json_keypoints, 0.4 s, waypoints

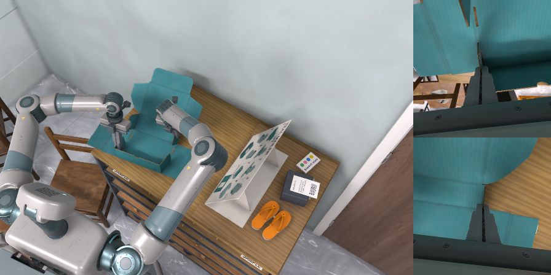R 696 -88 79, 19 0 -98, 1 -100 0, 2. L 545 140 59, -24 -1 -97, 2 -100 0, 2. Base. Camera -111 -580 1544, 49 21 -85, 39 -92 0
{"right": {"points": [672.4, -87.7, 196.9, 695.4, -76.6, 79.2, 695.7, -98.5, 79.2]}, "left": {"points": [573.3, 141.0, 175.6, 545.0, 129.4, 59.0, 544.6, 151.3, 59.0]}, "base": [0.0, 0.0, 0.000]}

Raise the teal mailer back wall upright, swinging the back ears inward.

{"right": {"points": [603.4, -89.6, 179.2, 665.7, -78.4, 76.8, 666.2, -98.4, 76.8]}, "left": {"points": [573.6, 141.2, 175.0, 545.0, 130.7, 58.5, 544.6, 150.7, 58.5]}}
